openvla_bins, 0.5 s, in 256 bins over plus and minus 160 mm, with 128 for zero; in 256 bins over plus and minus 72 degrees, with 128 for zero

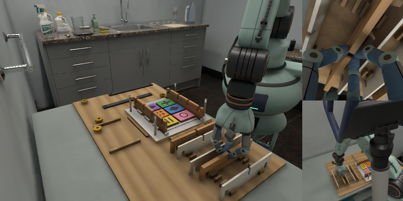R 214 142 550, 0 89 46, -53 -39 75, 5, tips 0 -14 147, 7 6 145, -6 6 145. Base. Camera 446, -1 -89 -46

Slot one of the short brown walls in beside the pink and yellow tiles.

112 67 130 127 128 127 0 128 128 128 128 127 128 127 128 129 128 128 128
